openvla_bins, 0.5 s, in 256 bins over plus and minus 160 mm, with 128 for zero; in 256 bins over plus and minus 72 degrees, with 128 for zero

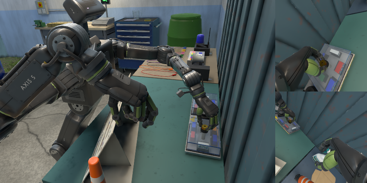R -13 70 455, 5 88 48, 100 -2 -7, 46, tips 15 16 124, 24 77 126, 6 77 125, -10 40 66, -21 39 59. L 307 157 868, 5 88 48, -64 -34 69, 18, tips 20 -31 124, 24 -64 125, 6 -63 125, -10 -42 56, -22 -42 51. Base. Camera 660, -5 -88 -48

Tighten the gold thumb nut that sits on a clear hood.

128 128 128 128 128 128 122 128 128 128 128 128 128 128 128 128 128 128 128 128 128 128 129 128 127 130 172 151 4 124 129 128 128 128 128 128 128 128 128 128 128 128 128 128 128 128 128
